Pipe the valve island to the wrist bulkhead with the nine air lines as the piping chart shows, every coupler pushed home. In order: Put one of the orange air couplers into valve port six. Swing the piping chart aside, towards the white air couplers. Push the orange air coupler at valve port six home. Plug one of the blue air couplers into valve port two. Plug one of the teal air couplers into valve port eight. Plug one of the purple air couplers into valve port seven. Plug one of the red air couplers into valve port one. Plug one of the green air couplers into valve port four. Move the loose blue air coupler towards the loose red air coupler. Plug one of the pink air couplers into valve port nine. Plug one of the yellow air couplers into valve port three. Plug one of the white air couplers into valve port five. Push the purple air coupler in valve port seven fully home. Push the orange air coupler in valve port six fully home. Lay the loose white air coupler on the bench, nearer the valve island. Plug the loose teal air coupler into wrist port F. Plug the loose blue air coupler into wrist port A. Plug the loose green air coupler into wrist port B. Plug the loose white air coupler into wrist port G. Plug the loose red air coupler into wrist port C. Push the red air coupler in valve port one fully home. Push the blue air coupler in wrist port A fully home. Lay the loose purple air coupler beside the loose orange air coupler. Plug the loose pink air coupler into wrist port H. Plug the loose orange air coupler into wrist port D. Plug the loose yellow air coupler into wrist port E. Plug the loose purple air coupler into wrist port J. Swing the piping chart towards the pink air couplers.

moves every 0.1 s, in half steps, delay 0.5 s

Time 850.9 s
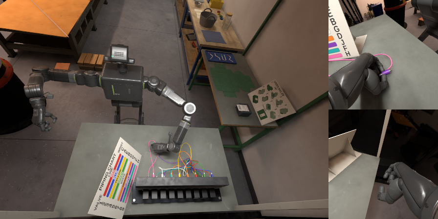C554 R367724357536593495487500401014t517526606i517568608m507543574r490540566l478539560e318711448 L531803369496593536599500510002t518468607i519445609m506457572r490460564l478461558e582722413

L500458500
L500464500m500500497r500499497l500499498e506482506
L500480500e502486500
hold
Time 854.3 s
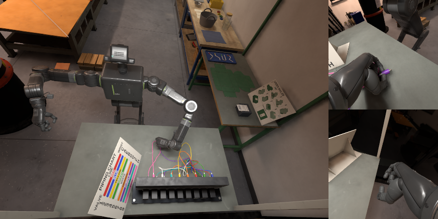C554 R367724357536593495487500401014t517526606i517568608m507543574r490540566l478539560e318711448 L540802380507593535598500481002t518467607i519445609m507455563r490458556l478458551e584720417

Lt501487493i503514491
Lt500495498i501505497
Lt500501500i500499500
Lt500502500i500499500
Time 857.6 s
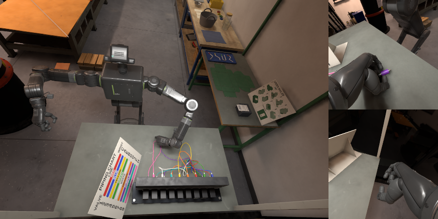C554 R367724357536593495487500401014t517526606i517568608m507543574r490540566l478539560e318711448 L540804384505593535599501484011t518472607i517435608m507457574r490460566l478461559e585721420

hold
hold
hold
hold
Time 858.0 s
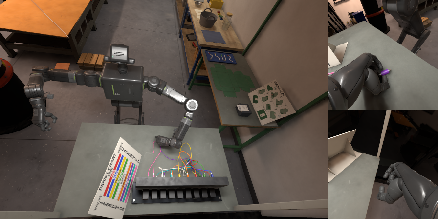C554 R367724357536593495487500401014t517526606i517568608m507543574r490540566l478539560e318711448 L540804384505593535599501484011t518472607i517435608m507457574r490460566l478461559e585721420

hold
L502500500t500495500i501505500
hold
L500502500i501505500
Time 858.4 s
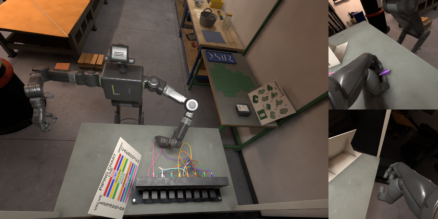C554 R367724357536593495487500401014t517526606i517568608m507543574r490540566l478539560e318711448 L540804384505593535599501484011t518472607i517435608m507457574r490460566l478461559e585721420

Lt500498500i500505500
Li500505500
Lt500498498i501504497m500500499r500500499
Lt501491495i502509494m500500497r500500497l501499498
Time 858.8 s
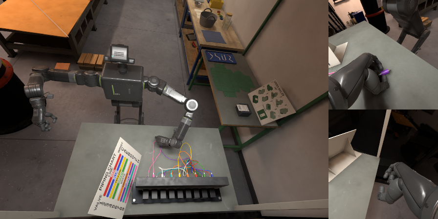C554 R367724357536593495487500401014t517526606i517568608m507543574r490540566l478539560e318711448 L540804384505593535599501484007t518469607i518437608m507457574r490460566l478461559e585721420

Lt501488493i502511492
L502496498t501493496i501507496m500500497r500500497l501499497
L502492500t500496498i501504498m500500497r500500497
L500484500m500500497r500500497l500500498
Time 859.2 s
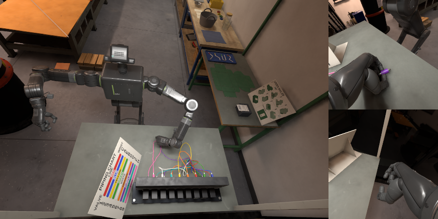C554 R367724357536593495487500401014t517526606i517568608m507543574r490540566l478539560e318711448 L540804384505593535599501484003t518467607i518442609m507457574r490460566l478461559e585721420

L500476500m500500497r500500497l500500498
L500468500m500500497l500500498
L500460500m500500497r500499497l500499498
L500464500
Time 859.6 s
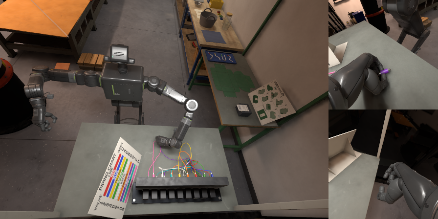C554 R367724357536593495487500401014t517526606i517568608m507543574r490540566l478539560e318711448 L540804384505593535599501484002t518466605i519443607m507456571r490460562l479460556e585721420

L500478500m500500497l500499498
hold
Lm500499498r500499499
hold
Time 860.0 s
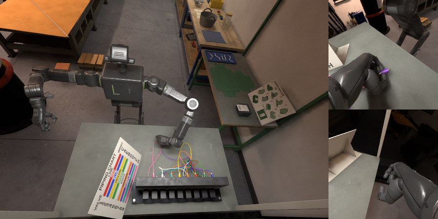C554 R367724357536593495487500401014t517526606i517568608m507543574r490540566l478539560e318711448 L540799384505593535599501484002t518466606i519442607m507456566r490460559l479460554e586719421

L500498498
L500490498500490498500r499499499l500499499
L500480498500480498500
L502470500500468498500
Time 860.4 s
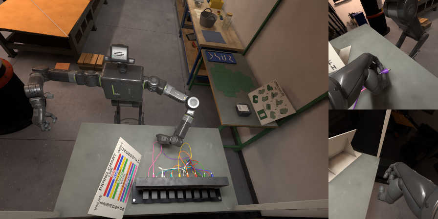C554 R367724357536593495487500401014t517526606i517568608m507543574r490540566l478539560e318711448 L540795384505593535599501484002t518466606i519442607m507456563r490459557l478459551e587718423

L502464500500462498500
L502464498498458498500
L500464496500458498500
L498468492500458498500
L497470488500458496500
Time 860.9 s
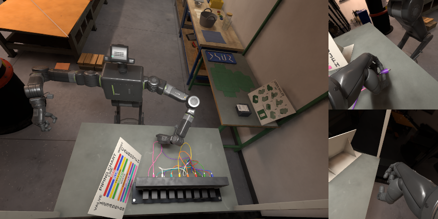C554 R367724357536593495487500401014t517526606i517568608m507543574r490540566l478539560e318711448 L540793384503593536600500492002t518466606i519442607m507455563r490458556l478458551e588717425

L495474486500458496500
L493476482500458498500
L491478478500458498500
L491480476502458498500
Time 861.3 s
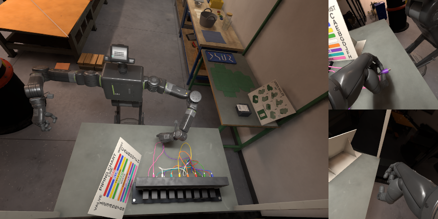C554 R367724357536593495487499401014t517526606i517568608m507543574r490540566l478539560e318711448 L540786384495593535598498520002t518466606i519442607m507455563r490458556l478458551e591715434

L489480473502458498500
L489482473502458498500
L487484471500458498500
L487484471500458498500
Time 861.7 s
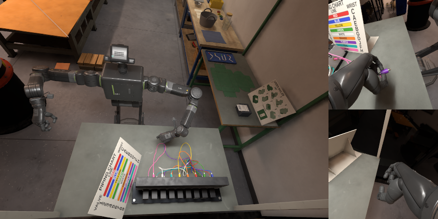C554 R367724357536593495487499401014t517526606i517568608m507543574r490540566l478539560e318711448 L538781380487594533588496547002t518466606i519442607m507455563r490458556l478458551e592713441

L487484469502458498500
L485486469502458498500
L485488469502458498500
L485488469502458498500
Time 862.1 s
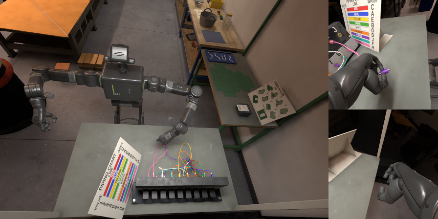C554 R367724357536593495487499401014t517526606i517568608m507543574r490540566l478539560e318711448 L536777375479593529571494570002t518466606i519442607m507455563r490458556l478458551e593712445

L485486467502456500500
L485486467502456500500
L485486467502458500500e499492478
L485486469502458498500
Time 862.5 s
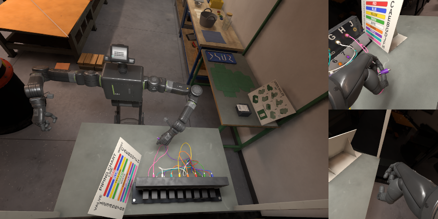C554 R367724357536593495487499401014t517526606i517568608m507543574r490540566l478539560e318711448 L533775369473593524549492587002t518466606i519442607m507455563r490458556l478458551e593712446

L485486469502458498500
L485488469504456500500
L485488467504456500500
L483488469504456500500
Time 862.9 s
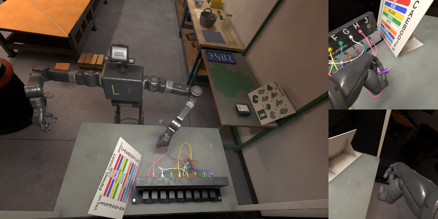C554 R367724357536593495487499401014t517526606i517568608m507543574r490540566l478539560e318711448 L530772363468593516522490597002t518466606i519442607m507455563r490458556l478458551e593712444

L483488469502458500500
L485486469502458502500e486490451
L485486469502458502500
L485486469502458500500
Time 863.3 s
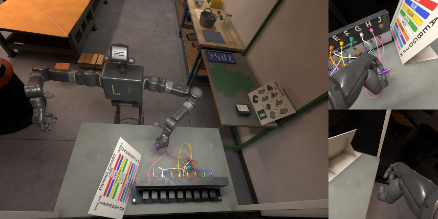C554 R367724357536593495487499401014t517526606i517568608m507543574r490540566l478539560e318710448 L527770357465593509493488599002t518466606i519442607m507455563r490458556l478458551e592710439

L483488469502456500500
L483488467504456502500
L483486467502458502500
L483486469502458502500
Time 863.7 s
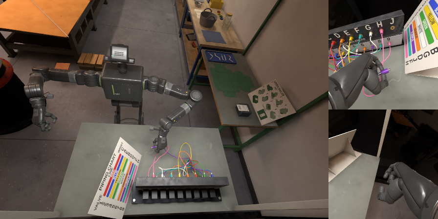C554 R367725357536593495487500401014t517526606i517568608m507543574r490540566l478539560e318711448 L524768351463593500466486593002t518466606i519442607m507455563r490458556l478458551e590710430

L483486471502458502500
L485488469502458502500
L485488469502458502500e459488442
L483488469502458502500
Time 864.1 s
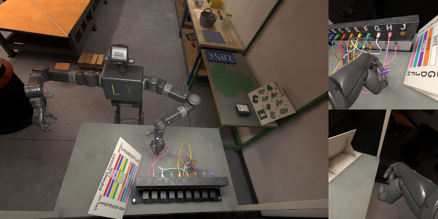C554 R367724357536593495487500401014t517526606i517568608m507543574r490540566l478539560e318711448 L521765344463593491440484579002t518466606i519442607m507455563r490458556l478458551e586708419

L483486469502458502500
L483488469502458502500
L485490467502458502500
L486492465502458502500
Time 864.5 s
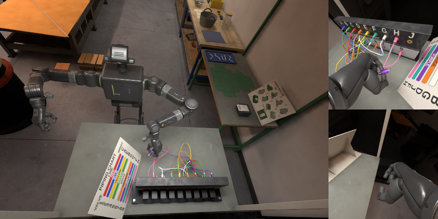C554 R367724357536593495487500401014t517526606i517568608m507543574r490540566l478539560e318711448 L517763338466592482421483559002t518466606i519442607m507455563r490458556l478458551e579708408

L484492461500458502500
L484494459500458502500
L486500453500458502500e440496457
L486506445500460502500
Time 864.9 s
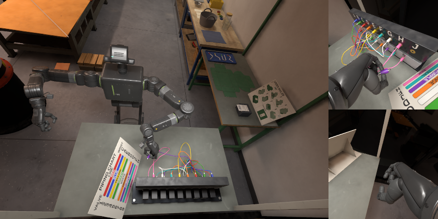C554 R367724357536593495487500401014t517526606i517568608m507543574r490540566l478539560e318711448 L514761331471592474408481533002t518466606i519442607m507455563r490458556l478458551e571706397

L493518440500472502500
L499532442500486502500t502495497i501506497r500499500
L504532450t502493496i501508496
L504524462t502492495i502509495
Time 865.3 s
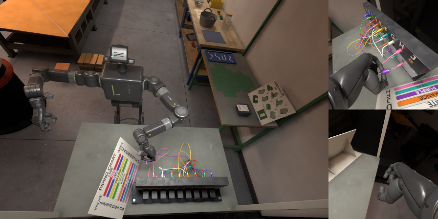C554 R367725357536593495487500401014t517526606i517568608m507543574r490540566l478539560e318711448 L511760323478592467402479506002t517466606i519442607m507455563r490458556l478458551e560706388

L503512480t502490495i502511495
Lt501491495i501510495
L502498502t501496498i500506498m500499499
Lt501497498i501504498m500499500
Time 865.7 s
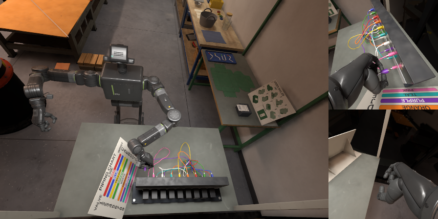C554 R367725357536593495487500401014t517526606i517568608m507543574r490540566l478539560e318710448 L510764311483592464403478489002t518466605i519442607m507455563r490457556l478458551e549708381

hold
Lt500497498i501505497
hold
Lt500494498i501508497
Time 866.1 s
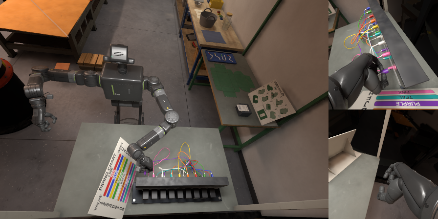C554 R367725357536593495487500401014t517526606i517568608m507543574r490540566l478539560e318710448 L510767307483592464403478489002t518465605i518442607m507455563r490457556l478458551e546710379

L504498502
hold
hold
hold
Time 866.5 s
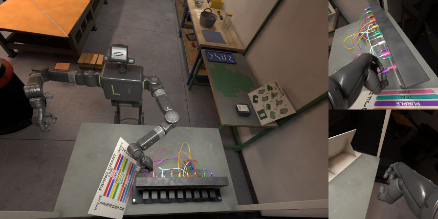C554 R367725357536593495487500401014t517526606i517568608m507543574r490540566l478539560e318710448 L510767307483592464403478490003t519465605i518442607m507454562r490457556l478458551e546710379

hold
hold
hold
hold
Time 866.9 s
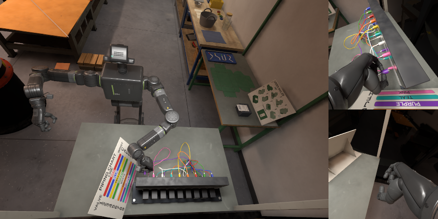C554 R367725357536593495487500401014t517526606i517568608m507543574r490540566l478539560e318710448 L510767307483592464403478490003t518466606i518443608m507454563r490457556l478458551e546710379

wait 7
L502498494502500500500
L503498488
L501498486
L501500488
L502498490
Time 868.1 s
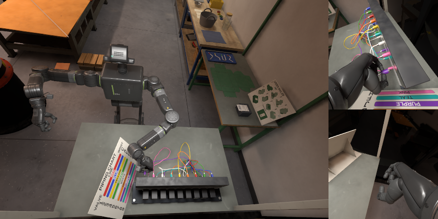C554 R367725357536593495487500401014t517526606i517568608m507543574r490540566l478539560e318710448 L510767307483592464403478490003t518466606i518443608m507454563r490457556l478458551e546710379

L504498492500498500500
L502498494500496500500
L500498494500494500500
L500498494500492502500
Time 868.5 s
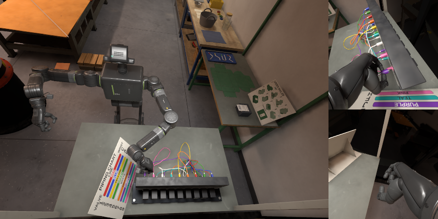C554 R367725357536593495487500401014t517526606i517568608m507543574r490540566l478539560e318710448 L510767305483592465403478489003t518466606i518443608m507454563r490457556l478458551e544710379

L502496492500490502500t502492496i502509495
L502498494t502490496i502511494
Lt503489495i502512493
Lt504487493i503513492
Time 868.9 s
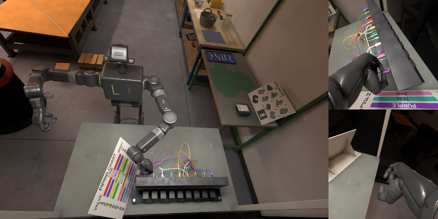C554 R367725357536593495487500401014t517526606i517568608m507543574r490540566l478539560e318710448 L510767304484592465403478488003t517466606i518443608m507454563r490457556l478458551e543710378

Lt503486492i503514491
Lt503485492i503515491
hold
Lt504485492
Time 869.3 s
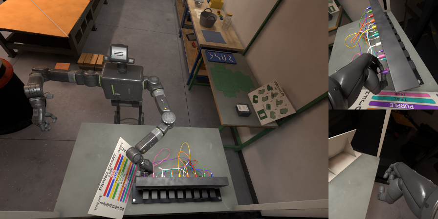C554 R367724357536593495487500401014t517526606i517568608m507543574r490540566l478539560e318710448 L510766303485592464404477483002t517466606i518443608m507454563r490457556l478458551e540711377

hold
hold
L502496494500498500500
L504496492500496500500
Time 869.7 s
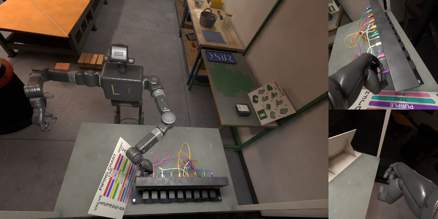C554 R367724357536593495487500401014t517526606i517568608m507543574r490540566l478539560e318710448 L510767303485592464404477483002t517465606i519443608m507454563r490457556l478458551e540711377

L504496490
L503496488500496500500
L503498488
L503498488
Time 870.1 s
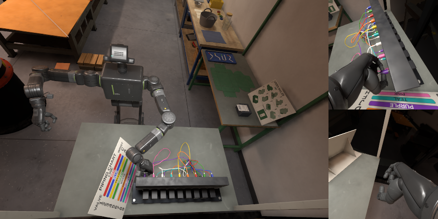C554 R367724357536593495487500401014t517526606i517568608m507543574r490540566l478539560e318710448 L510767303485592464404477483002t517466606i519443608m507454563r490457556l478458551e540711377

L503498486498498500500
hold
hold
hold
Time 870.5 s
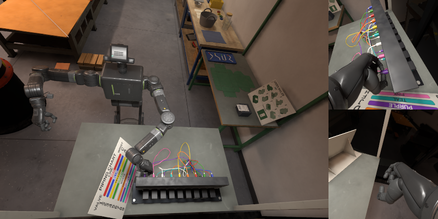C554 R367724358536593495487499401014t517526606i517568608m507543574r490540566l478539560e318710448 L510766302486592464405478480002t516465606i519443608m507454563r490457556l478458551e539711377

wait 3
L505498488
hold
L505500486500502500500
hold
Lt507485492
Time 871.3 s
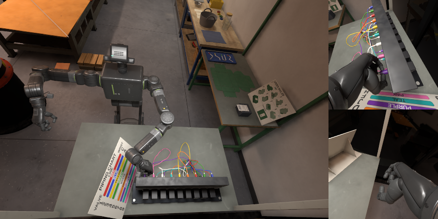C554 R367724358536593495487499401014t517526606i517568608m507543574r490540566l478539560e318710448 L510766302486592464405478479002t516465606i519443608m507454563r490457556l478458551e538711376

L504498490
hold
hold
hold
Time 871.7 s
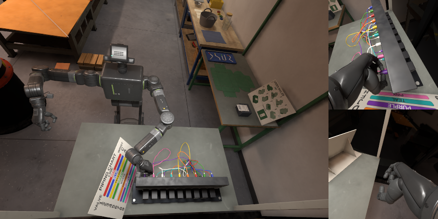C554 R367724358536593495487499401014t517526606i517568608m507543574r490540566l478539560e318710448 L510766301486592464405478480002t516465606i519443608m507454563r490457556l478458551e538711376

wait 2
L504498490
hold
L504498494500504500500
L504498500500510500500
L504498506500512500500
L504498510500512500500e522490509
L502496510
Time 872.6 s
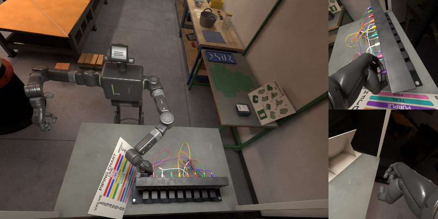C554 R367724358536593495487499401014t517526606i517568608m507543574r490540566l478539560e318710448 L510767301486592464404478480002t516465606i519443608m507454563r490457556l478458551e538711376

hold
L502496508
hold
hold
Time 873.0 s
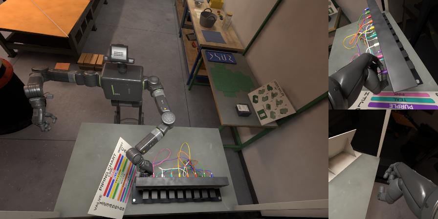C554 R367725357536593495487500401014t517526606i517568608m507543574r490540566l478539560e318710448 L510767302484592465403478486002t519466606i519444608m507454563r490457556l478458551e540711377

L502496504500500502500t502488494i502511493
Lt500496498i500504498
L504496502t500501500i501500500
Lt500501500i500499500
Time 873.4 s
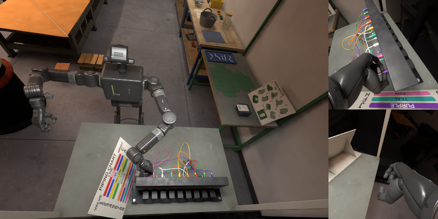C554 R367725357536593495487500401014t517526606i517568608m507543574r490540566l478539560e318711448 L510767302483592465403478489002t520466606i519444608m507454563r490457556l478458551e542710377

Lt500502500i500498500
L502496502t500503500i500498499
L502492504t500506499i500493499m500501502r500501501l500501501
L504484510t498506500i499491500m500502506r500501502l501503503
L507470520500502498500t498503500m500502507r500502506l501502506
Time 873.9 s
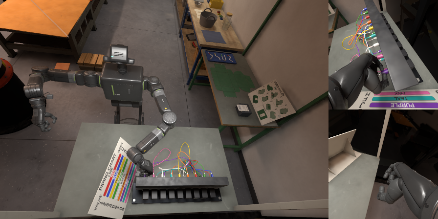C554 R367725357536593495487500401014t517526606i517568608m507543574r490540566l478539560e318711448 L510767302482592466403477489004t520467607i519443608m507454563r490457556l478458551e542710378

L509458530500506498500i499497500m500501507r500501504l501501504
L504454548500518494500m500500505
L501458564500526492500m500500504r500502503l500500502
L497460572499534488500t499500500e553472530
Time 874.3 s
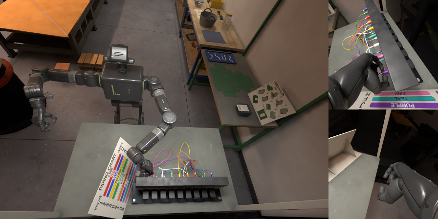C554 R367725357536593495487500401014t517526606i517568608m507543574r490540566l478539560e318711448 L510766302483592465403477489009t520471607i519439607m507455563r490457556l478458551e542710378

L495464572499534488500r500501503e545474528
L495472560500530490500l500500502e533478524
L496480544500522492500e523486517
L499490524r500499501l501500501e514490511
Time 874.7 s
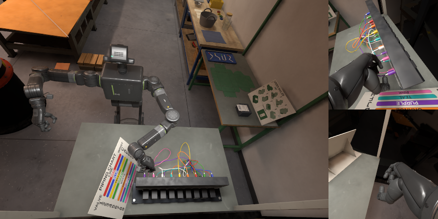C554 R367725357536593495487500401014t517526606i517568608m507543574r490540566l478539560e318711448 L511759308483593466402479493015t518474607i518432608m507457572r490459561l478460556e547706380

Lr500499501
hold
Ll500501501
hold
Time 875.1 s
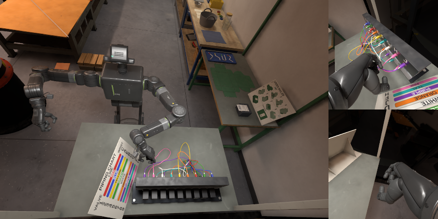C554 R367724357536593495487500401014t517526606i517568608m507543574r490540566l478539560e318711448 L510752321483593469402487515015t517474607i518432608m507457574r490461564l478460558e556701386

L512498507500506500500
L525498517500516500500
L543498528498526498500
L556500537498534498500
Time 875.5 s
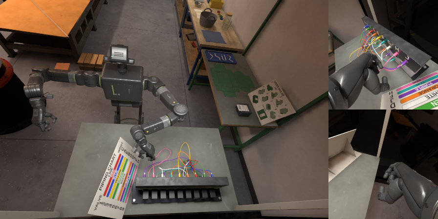C554 R367725357536593495487500401014t517526606i517568608m507543574r490540566l478539560e318711448 L509751324483594470403489520015t517474607i518432608m507457574r490460566l479460559e558700387

L564500541498540498500
L566500543498542498500
L566498541496542496500
L564498541496542498500e567510603
